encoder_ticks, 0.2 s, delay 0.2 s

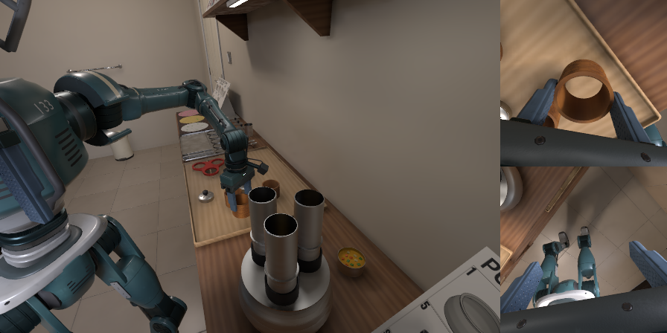R joints 129 47 -96 109 -57 103 -116, 369 -188 1244, 0 0 -100, 0 -100 0, 110. L joints 72 75 -93 117 76 -74 27, 364 335 906, 0 0 -100, -31 -95 0, 65. Torso joints 461. Base. Camera 613 -223 1364, -31 82 -48, 95 31 -8
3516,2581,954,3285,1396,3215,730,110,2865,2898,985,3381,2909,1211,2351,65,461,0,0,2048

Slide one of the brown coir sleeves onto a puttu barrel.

3515,2581,954,3285,1395,3215,729,110,2969,2898,1087,3419,3031,1041,2363,55,461,0,0,2048
